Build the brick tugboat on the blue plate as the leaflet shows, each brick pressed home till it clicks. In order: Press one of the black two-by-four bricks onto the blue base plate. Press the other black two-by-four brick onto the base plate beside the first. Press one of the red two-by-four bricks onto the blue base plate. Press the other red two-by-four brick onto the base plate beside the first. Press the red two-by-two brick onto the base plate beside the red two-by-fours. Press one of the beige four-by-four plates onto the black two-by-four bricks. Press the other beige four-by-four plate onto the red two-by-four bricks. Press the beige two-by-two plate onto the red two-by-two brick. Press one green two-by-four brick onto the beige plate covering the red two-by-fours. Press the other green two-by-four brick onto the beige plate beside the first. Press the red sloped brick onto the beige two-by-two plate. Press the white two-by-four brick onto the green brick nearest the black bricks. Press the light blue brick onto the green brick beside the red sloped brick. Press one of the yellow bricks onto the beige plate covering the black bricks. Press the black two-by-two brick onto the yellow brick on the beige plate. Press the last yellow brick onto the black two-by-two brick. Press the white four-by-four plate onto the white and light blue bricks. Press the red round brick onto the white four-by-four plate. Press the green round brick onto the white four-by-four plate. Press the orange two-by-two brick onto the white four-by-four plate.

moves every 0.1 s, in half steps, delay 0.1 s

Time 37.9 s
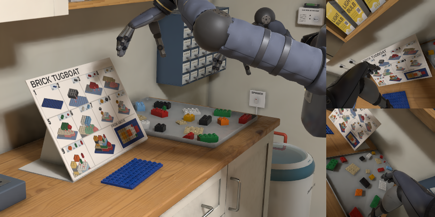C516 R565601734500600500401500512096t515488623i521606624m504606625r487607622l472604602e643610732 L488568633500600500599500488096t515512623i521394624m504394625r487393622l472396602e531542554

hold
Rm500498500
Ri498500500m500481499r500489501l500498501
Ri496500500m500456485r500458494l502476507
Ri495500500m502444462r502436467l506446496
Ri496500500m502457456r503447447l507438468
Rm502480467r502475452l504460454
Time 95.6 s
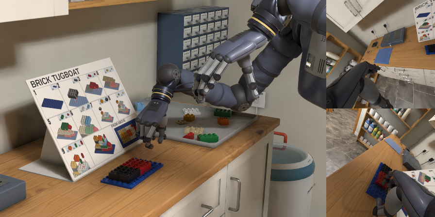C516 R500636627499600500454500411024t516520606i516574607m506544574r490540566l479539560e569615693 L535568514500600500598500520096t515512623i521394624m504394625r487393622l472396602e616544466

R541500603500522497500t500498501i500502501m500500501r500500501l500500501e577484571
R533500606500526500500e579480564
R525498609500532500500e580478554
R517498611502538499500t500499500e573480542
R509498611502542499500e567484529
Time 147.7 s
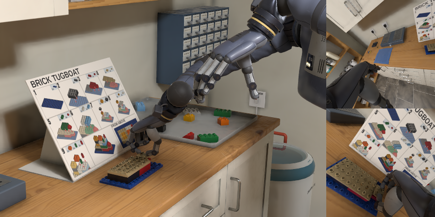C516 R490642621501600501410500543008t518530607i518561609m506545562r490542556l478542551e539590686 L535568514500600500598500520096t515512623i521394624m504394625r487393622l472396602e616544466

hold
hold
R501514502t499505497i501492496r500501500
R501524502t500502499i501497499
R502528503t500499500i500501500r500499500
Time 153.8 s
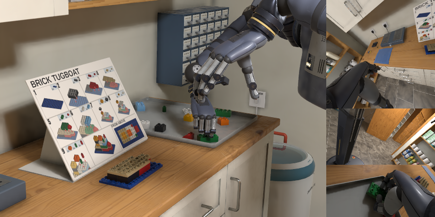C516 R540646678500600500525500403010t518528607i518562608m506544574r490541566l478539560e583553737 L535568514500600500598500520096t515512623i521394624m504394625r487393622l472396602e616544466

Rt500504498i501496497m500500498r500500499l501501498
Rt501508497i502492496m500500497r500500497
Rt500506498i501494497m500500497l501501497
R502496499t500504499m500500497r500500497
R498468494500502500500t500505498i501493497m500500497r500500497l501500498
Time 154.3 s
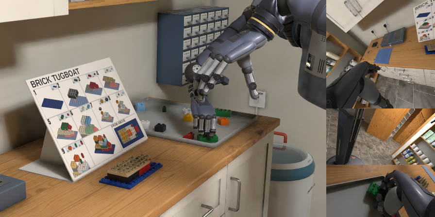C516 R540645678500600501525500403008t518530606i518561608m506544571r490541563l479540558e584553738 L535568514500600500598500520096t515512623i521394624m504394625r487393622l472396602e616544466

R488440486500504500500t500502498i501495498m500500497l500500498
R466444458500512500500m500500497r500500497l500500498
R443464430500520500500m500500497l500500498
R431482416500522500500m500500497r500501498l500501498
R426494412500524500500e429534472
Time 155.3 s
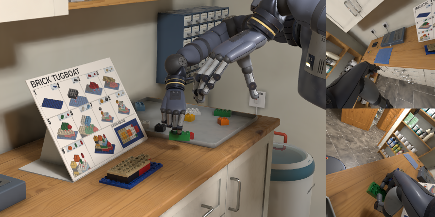C516 R514634645500600500494500400008t518530607i518561608m506545564r490542557l478541552e561563727 L535568514500600500598500520096t515512623i521394624m504394625r487393622l472396602e616544466

R429498413500526500500t500507496i502491495
R429498413500524503500
R431496412500524503500r500501499e438510429
R432498413500524500500e440502425
R434500419500524500500e448508422
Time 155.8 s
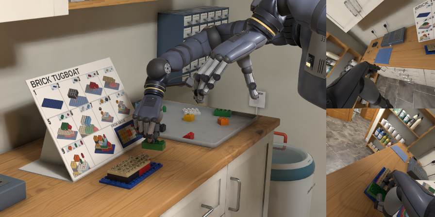C516 R495633621500600500471500404008t518530607i518562608m507545563r490543556l478542551e543569709 L535568514500600500598500520096t515512623i521394624m504394625r487393622l472396602e616544466

R446508433500520503500e463514433
R462516453500514503500e474510450
R481514479e489508474
R492504496t500505497i501492496
R500500503500502500500t500504497
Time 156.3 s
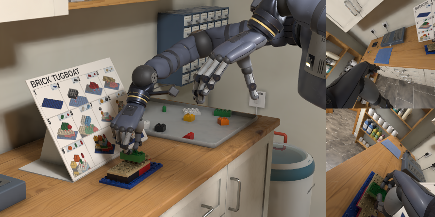C516 R482635605500600500457500410008t518530607i518562608m507545563r490543556l478542551e533571693 L535568514500600500598500520096t515512623i521394624m504394625r487393622l472396602e616544466

R501502502500502500500t499502498i500495498
Ri501495498m500500501r500499501
R503502500l500500501
R503508500500496500500m500499502
R502514503500492500500
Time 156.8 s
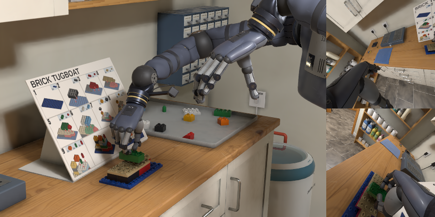C516 R482635605500600500456500410008t518530607i518562609m506545564r490543557l478542551e533571693 L535568514500600500598500520096t515512623i521394624m504394625r487393622l472396602e616544466

R501514502
R500510500
hold
Ri501494497r500500501l501499501
R500504500
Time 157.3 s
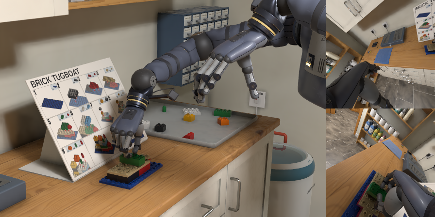C516 R482637606500600500460500409008t518530607i518562609m507544565r490542557l478542552e534572693 L535568514500600500598500520096t515512623i521394624m504394625r487393622l472396602e616544466

Rl501500500
Ri501495498m500500499r500500499
R501514502502500499500t500501499i500498499m500500499r500500499
R501526502503500498500t500499500i500501500m500500501l499500500
R502534503m500500501
R502540503505500497500
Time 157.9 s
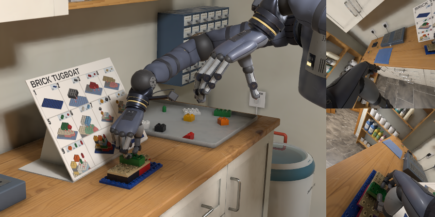C516 R482638606500600500460500409008t518530605i518562607m507544565r490542557l478541552e534573692 L536568514500600500598500520096t515512623i521394624m504394625r487393622l472396602e616544466

R502546503l501500500
R503546505t500501501i500499501m500499509r500498508l502498507
R503546505t500504500i500497500m500499507r500498507l501498505
Rt500507499i501495500m500500502r500500503l501499502
Rt500507499i501493500m500500497r500500497l500500498
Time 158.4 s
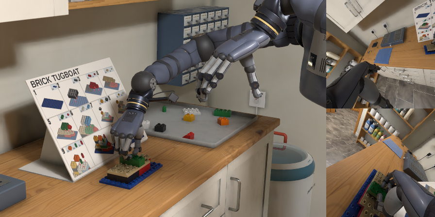C516 R482639606500600500459500409008t518530604i518563605m507543572r490540564l479539557e534574691 L536568514500600500598501520096t515512623i521394624m504394625r487393622l472396602e616544466

Rr500500497
Rm500500497r500500497l501501498
Rm500500497r500501497l501501498
Rt500505499i501494499m500500498r500500498
R502536503503498498500t500502500i500498500m500500501r500500501l500499500
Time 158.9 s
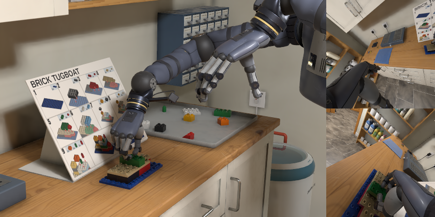C516 R482639606500600500459500409008t518530604i518563605m507543567r490541559l479540554e534574691 L536568514500600500598500520096t515512623i521394624m504394625r487393622l472396602e616544466

R503528500502498499500t500499500i500501500m500500502l500499502
R502520499t500497500i500502500r500500502
R502510499499500498500l500500501
R502492499
R502478499t500498502
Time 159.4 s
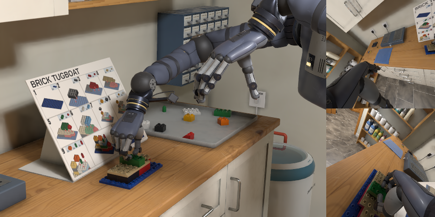C516 R482640606500600500460500408010t518529603i518564604m507543568r490541561l479539555e534574692 L535568514500600500598500520096t515512623i521394624m504394625r487393622l472396602e616544466

R499478498t500498501i500501501m500500501r500500501l500500501
R500490500t499498502i499502502m500500504r500500502l500500502
Rm500500505r500499503l500500503
Rt499499501i499502502r500499503l501499502
R502498503t499495501i499505501r500500502l500500502e498490504
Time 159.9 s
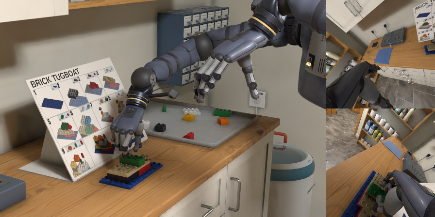C516 R482636606500600500460500408014t517526606i517567607m507543572r491540563l478539557e534573693 L535568514500600500598500520096t515512623i521394624m504394625r487393622l472396602e616544466

R511482519500506500500t498491501i498512502m500500501r500500502
R522466541501512502500t498491502l500500501
R537474570500518500500t499492502
R547490592500524500500
R551500601500526500500
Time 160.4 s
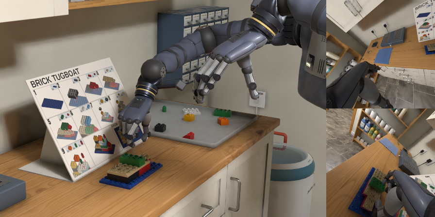C516 R488632617500600500450500413031t515516608i516579609m507543574r491540566l478539559e538568703 L535568514500600500598500520096t515512623i521394624m504394625r487393622l472396602e616544466

R553502600500526500500
R552502598500526497500
R552502598500528497500
R552502598500528500500
R553502600500526500500
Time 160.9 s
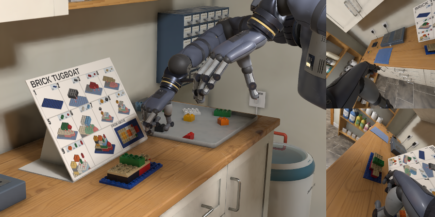C516 R504632647500600500428500431032t516514609i516579609m507543574r491540566l479539559e564562728 L535568514500600500598500520096t515512623i521394624m504394625r487393622l472396602e616544466

R553502600502526499500
R552504598502526499500
R551504596500526500500
R552502598500526500500
R552502598500526497500
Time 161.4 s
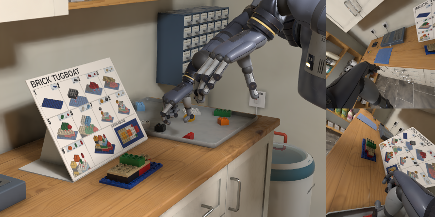C516 R518632674499600500413499451032t516514609i516579609m507543574r491540566l479539559e589549739 L535568514500600500598500520096t515512623i521394624m504394625r487393622l472396602e616544466

R552502598500526497500e586452511
R552502598500528500500
R552502598500528500500
R552502598500526500500
R550502599500526500500
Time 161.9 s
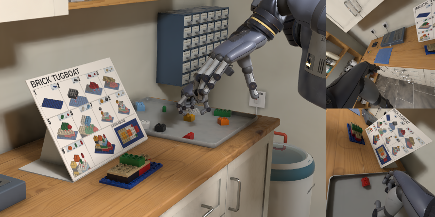C516 R532633701500600500403500474032t516514609i516579609m507543574r491540566l479539559e611536739 L535568514500600500598500520096t515512623i521394624m504394625r487393622l472396602e616544466

R550502599502526499500
R553502600502526499500
R553502600500528500500
R552502598500528500500
R552502598500526500500
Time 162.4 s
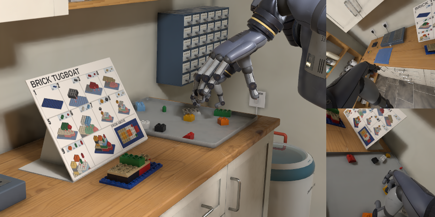C516 R546633728500600500400500500032t516514609i516579609m507543574r491540566l479539559e625528735 L535568514500600500598500520096t515512623i521394624m504394625r487393622l472396602e616544466

R550502599502526499500
R549502598502526499500
R548504593500526500500
R541512576500522500500
R528518554502514499500
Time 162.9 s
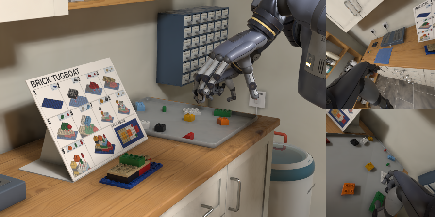C516 R560634753500600500403500523032t516514609i516579609m507543574r491540566l479539559e628523733 L535568514500600500598500520096t515512623i521394624m504394625r487393622l472396602e616544466

R512514528502508499500
hold
R500500500500500500500
hold
hold
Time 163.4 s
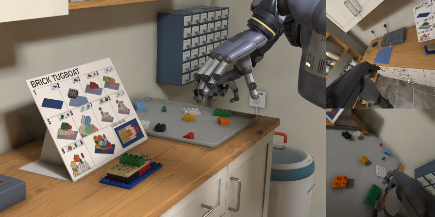C516 R561636756500600500404500526032t516514609i516579609m507543574r491540566l479539559e628525733 L535568514500600500598500520096t515512623i521394624m504394625r487393622l472396602e616544466

R502520499500502500500
R502540496500504500500
R500542497
R502534499
R502520499
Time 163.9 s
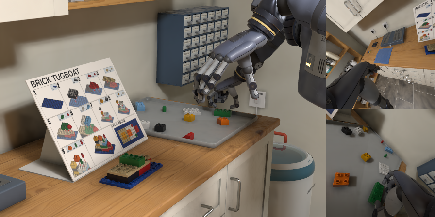C516 R562644756500600500404500528032t516514609i516579609m507543574r491540566l479539559e632534734 L535568514500600500598500520096t515512623i521394624m504394625r487393622l472396602e616544466

hold
hold
hold
Rt501504498i501496499
Rt501505498i501495499
hold
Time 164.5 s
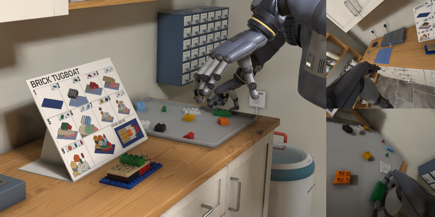C516 R562645756500600500404500528032t516515608i516579609m507543574r491540566l479539559e632535735 L535568514500600500598500520096t515512623i521394624m504394625r487393622l472396602e616544466

Rt500501500i500499499
Rt500505499i501494498m500501498r499501498l500501499
Rt500510499i501490497m500500497r500500497l501500497
Rt500511498i501489497m500500497l501501497
Rm500500497r500500497
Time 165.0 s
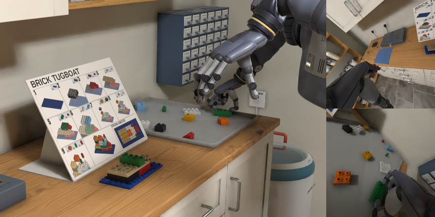C516 R562645756500600500404500528030t516516608i516578608m507543571r490540563l479539557e632535734 L535568514500600500598500520096t515512623i521394624m504394625r487393622l472396602e616544466

Rm500500497r500500497l501501498
Ri502489497m500500497l500500498
Rm500500497r500500497l500500498
hold
Rm500500497r500501497l500501498
R499496498
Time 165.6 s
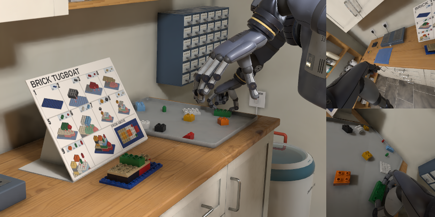C516 R562645756500600500404500528030t516516608i516578608m507544567r490540559l479540554e632535735 L535568514500600500598500520096t515512623i521394624m504394625r487393622l472396602e616544466

R497468495
R494442487m500501498r499501499l500501498
R478444454
R460460423500502500500
R452478407500504500500t501512497m500501499r500501499
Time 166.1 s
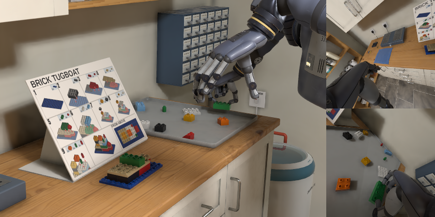C516 R559636751500600500404500528030t516516608i516577608m507544563r490541557l478542551e633528732 L535568514500600500598500520096t515512623i521394624m504394625r487393622l472396602e616544466

R451492405
R449498406498502501500
R448498405498504501500e485572513
R448496402e465566520
R448494402500502500500
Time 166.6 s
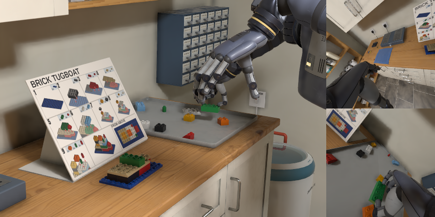C516 R544633723499600500405500532030t516516608i516578608m507545563r490542556l478542551e636549734 L535568514500600500598500520096t515512623i521394624m504394625r487393622l472396602e616544466

R449494404500502500500
R449494404500504500500
R451496405e368500521
R449496404499502498500e346482513
R448498402499502498500
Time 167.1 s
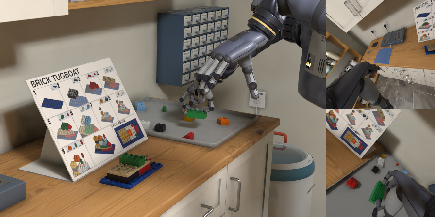C516 R532631699499600500406499534030t516516608i516578608m507545563r490542556l478542551e613554740 L535568514500600500598500520096t515512623i521394624m504394625r487393622l472396602e616544466

R450496401500504500500
R448494402
R448494402500502500500
R451496402500502500500
R451496402500504500500e372494426
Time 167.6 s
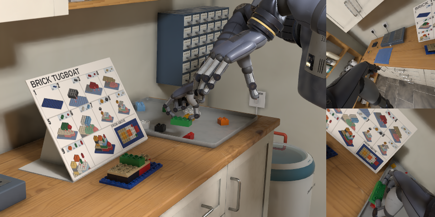C516 R516630670500600500407500536030t516516608i516578608m507545563r490542556l478542551e564552730 L535568514500600500598500520096t515512623i521394624m504394625r487393622l472396602e616544466

R448496402
R448494402500502500500
R451494402500502500500
R451494402500504500500e424500409
R449496404e433496405
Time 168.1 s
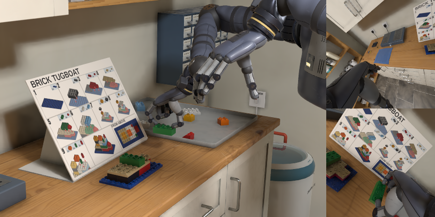C516 R504629646500600500408500539030t516516608i516578608m507545563r490542556l478542551e542552711 L535568514500600500598500520096t515512623i521394624m504394625r487393622l472396602e616544466

R449494404498502501500
R451496405498502501500
R454498410500502500500
R463506426500502500500
R473514448e483510441
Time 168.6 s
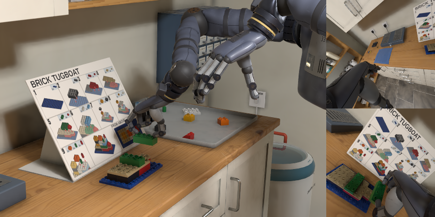C516 R489628618500600500409500542030t516516608i516578608m507545563r490542556l478542551e526554681 L535568514500600500598500520096t515512623i521394624m504394625r487393622l472396602e616544466

R487512475
R495502493
hold
hold
R501508502
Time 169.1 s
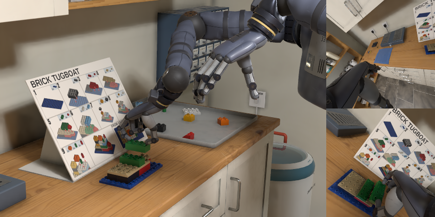C516 R486630613500600500409500542030t516516608i516578608m507545563r490542556l478542551e525554677 L535568514500600500598500520096t515512623i521394624m504394625r487393622l472396602e616544466

R501518502
R500528500
R499532498
R500526500
R500514500
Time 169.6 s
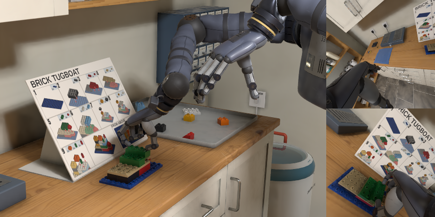C516 R486636613500600500409500542030t516516608i516578608m507545563r490542556l478542551e525558676 L535568514500600500598500520096t515512623i521394624m504394625r487393622l472396602e616544466

R500506500
hold
hold
R501498502
R501494502
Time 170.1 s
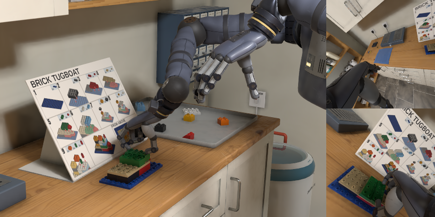C516 R486637613500600500409500542030t516517608i516578609m507545563r490542556l478542551e525559676 L535568514500600500598500520096t515512623i521394624m504394625r487393622l472396602e616544466

R500494500500502500500
hold
R502502499
R502506499
R500506500
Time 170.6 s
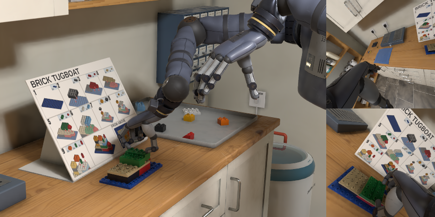C516 R487637613500600500410500543030t516517608i516578609m507545563r490542556l478542551e525559676 L535568514500600500598500520096t515512623i521394624m504394625r487393622l472396602e616544466

hold
hold
R500514500499500498500t501508498i501491498r500501500
R501526502498500497500t500503499i500497499e500508497
R502534503498500494500t500499501i500501502r500499500
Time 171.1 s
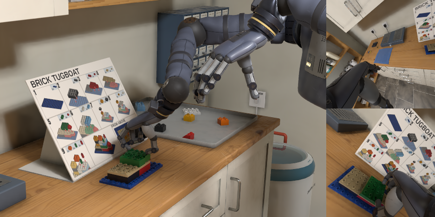C516 R486638613500600500410500543030t516517607i516578608m507545563r490542556l478542551e525559676 L535568514500600500598500520096t515512623i521394624m504394625r487393622l472396602e616544466

R501542504t500498501i500501504r500499500
R502546506
R503548505
R503550505t500498501i500502505
R503552505t500498502i500502506
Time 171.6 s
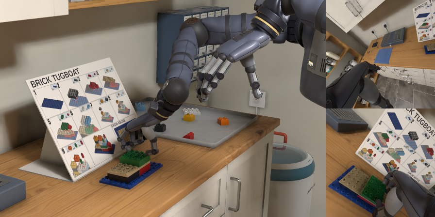C516 R487639613500600498410501543031t515516607i516578607m507545563r490542556l478542551e525560676 L536568514499600500598501520096t515512623i521394624m504394625r487393622l472396602e616544466

hold
Ri500503507
Rt501497502i500504507
Ri500505508
R503550505i500506508
R504542502t501497503i500507509
R506534501503500493500
R504526499502498496500
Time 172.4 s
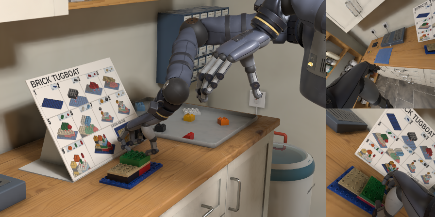C516 R486638613498600499410499543032t516514609i516576611m507545563r490542556l478542551e525560676 L536568514500600500598500520096t515512623i521394624m504394625r487393622l472396602e616544466

R504518499502498496500t500498501i499509506
R503502500t500498501i499508502m500498512r500498510l501497509
R500490500t499503500i499502500m500498511r500499509l501497508e498484501
R498490501t500507499i500495497m500499507r500500505l500499505
R500492500t500511498i501489496m500500498r500501498l500501498
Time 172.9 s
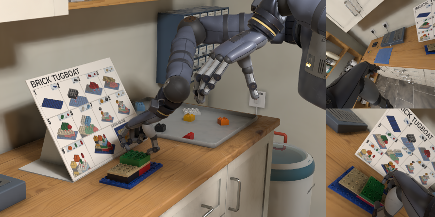C516 R486636613499600500410499543034t516514610i515581613m507543572r490540564l479539558e525558676 L535568514500600500598500520096t515512623i521394624m504394625r487393622l472396602e616544466

Ri501491497
Rt500496500i500504500m500500503r500499503l500500502
Rt500493499i499507498r500500502l500500502
Rt500492500i499507499r500500503
R500498503500498500500t500498499r500500502l500500502
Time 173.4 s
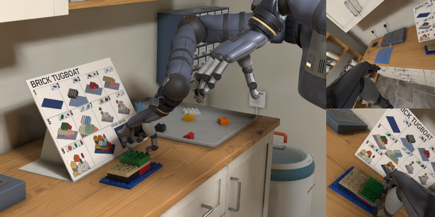C516 R487636613500600500410500543031t516515608i516578609m507543574r490540564l478540558e525557676 L535568514500600500598500520096t515512623i521394624m504394625r487393622l472396602e616544466

R510482518500488500500t500502499i500499500m500500499r500500501l501499501
R522470538500476500500t500500499i500501500m499500500r500500501l500499502
R536478565500460500500t500502500i501498499m500500499l501500500
R545496585500448500500t500499499i500500498m500500501
R549506595500444500500e570482631
